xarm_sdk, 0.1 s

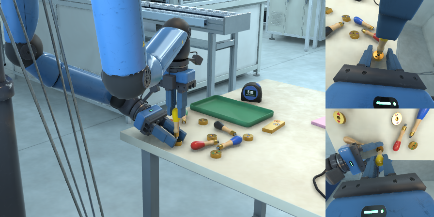R 396 0 900, 1 0 -100, 36 -93 1, 23. L 395 -2 819, 32 -86 -40, -94 -34 0, 41. Camera -339 -977 1352, 54 77 -34, 82 -58 -1
right.set_servo_cartesian([395.8, -0.5, 900.4, 179.7, -0.6, 21.3])
right.set_gripper_position(207)
left.set_servo_cartesian([394.8, -2.1, 819.3, -179.4, -66.1, -70.4])
left.set_gripper_position(374)

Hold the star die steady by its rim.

right.set_servo_cartesian([396.1, -0.1, 900.0, 179.7, -0.5, 21.3])
right.set_gripper_position(3)
left.set_servo_cartesian([395.2, -1.7, 819.5, -179.4, -66.1, -70.4])
